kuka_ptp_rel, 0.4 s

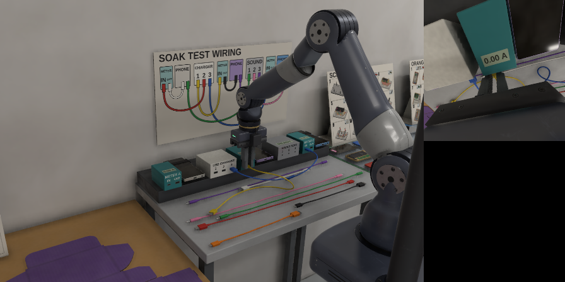R joints -6 43 81 0 56 7, 546 56 67, 0 0 -100, -1 -100 0, 11. Torso joints 524. Base. Camera -380 798 591, 78 -51 -35, -54 -84 1

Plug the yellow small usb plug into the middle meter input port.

PTP_REL {A1 0.12, A2 -0.12, A3 0.28, A4 -0.02, A5 -0.14, A6 -0.13}
GRIP(26.4)
